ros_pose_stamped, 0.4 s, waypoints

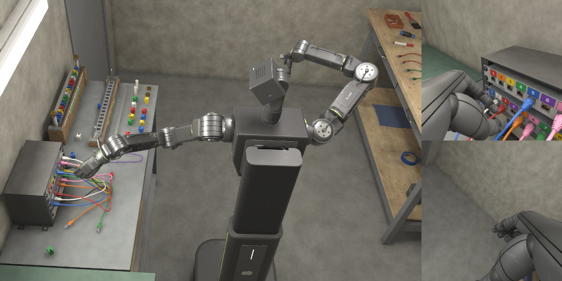R 545 -159 354, 0 0 -100, 100 0 0, 81, tips 13 -10 103, 18 89 104, 3 90 105, -11 90 102, -24 88 86. L 8 740 191, 22 61 -76, 89 -45 -10, 3, tips 13 -28 104, 13 -50 106, 5 -37 62, -8 -34 55, -18 -33 49. Base. Camera -1159 343 1588, 70 -7 -71, -2 -100 8
right_pose: {position: {x: 0.5449, y: -0.1594, z: 0.3535}, orientation: {x: -0.708, y: -0.707, z: 0.001, w: 0.000}}
right_gripper: {position: 0.0806}
right_thumb: {thumb_x: 0.0125, thumb_y: -0.0103, thumb_z: 0.1033}
right_index: {index_x: 0.0178, index_y: 0.0890, index_z: 0.1043}
right_middle: {middle_x: 0.0033, middle_y: 0.0896, middle_z: 0.1053}
right_ring: {ring_x: -0.0106, ring_y: 0.0899, ring_z: 0.1022}
right_little: {little_x: -0.0237, little_y: 0.0878, little_z: 0.0858}
left_pose: {position: {x: 0.0081, y: 0.7402, z: 0.1909}, orientation: {x: -0.807, y: -0.476, z: -0.269, w: 0.222}}
left_gripper: {position: 0.0029}
left_thumb: {thumb_x: 0.0126, thumb_y: -0.0281, thumb_z: 0.1042}
left_index: {index_x: 0.0130, index_y: -0.0502, index_z: 0.1057}
left_middle: {middle_x: 0.0053, middle_y: -0.0369, middle_z: 0.0616}
left_ring: {ring_x: -0.0082, ring_y: -0.0342, ring_z: 0.0552}
left_little: {little_x: -0.0176, little_y: -0.0328, little_z: 0.0491}
base: {forward: 0.0000, left: 0.0000, turn_left: 0.000}

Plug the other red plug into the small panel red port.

right_pose: {position: {x: 0.5448, y: -0.1596, z: 0.3535}, orientation: {x: -0.708, y: -0.707, z: 0.002, w: 0.000}}
left_pose: {position: {x: 0.0601, y: 0.6829, z: 0.1877}, orientation: {x: -0.908, y: -0.256, z: -0.282, w: 0.175}}
left_gripper: {position: 0.0000}
left_thumb: {thumb_x: 0.0128, thumb_y: -0.0356, thumb_z: 0.1043}
left_index: {index_x: 0.0145, index_y: -0.0420, index_z: 0.1047}
left_middle: {middle_x: 0.0056, middle_y: -0.0368, middle_z: 0.0621}
left_ring: {ring_x: -0.0082, ring_y: -0.0341, ring_z: 0.0548}
left_little: {little_x: -0.0173, little_y: -0.0331, little_z: 0.0496}
base: {forward: 0.0001, left: -0.0001, turn_left: 0.000}
